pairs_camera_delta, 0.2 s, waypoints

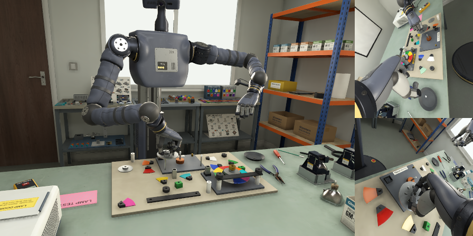R -37 151 903, -4 97 24, 76 -13 64, 4, tips 18 33 106, 18 59 108, 6 45 65, -10 42 58, -22 41 53. L 307 11 1051, -4 97 25, 67 -16 73, 23, tips 16 -21 106, 17 -73 107, 6 -44 74, -10 -41 66, -21 -39 59. Base. Camera 444, 3 -97 -24

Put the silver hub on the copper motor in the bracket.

R: position x=+34 y=-9 z=+39 rotation rx=-0.2 ry=-1.5 rz=-0.5 grip=-4 thumb thumb_x=+0 thumb_y=+2 thumb_z=-1 index index_x=+0 index_y=-4 index_z=-1 middle middle_x=+0 middle_y=+0 middle_z=+0 ring ring_x=+1 ring_y=-1 ring_z=+1 little little_x=+1 little_y=-1 little_z=+1 | L: position x=+0 y=+0 z=-1 rotation rx=+0.0 ry=+0.5 rz=+0.0 grip=-4 thumb thumb_x=+0 thumb_y=-2 thumb_z=+0 index index_x=+0 index_y=+3 index_z=+1 middle middle_x=+0 middle_y=+0 middle_z=+0 ring ring_x=+0 ring_y=+0 ring_z=+0 little little_x=+0 little_y=+1 little_z=+0 | base forward=+0 left=+0 turn_left=+0.0
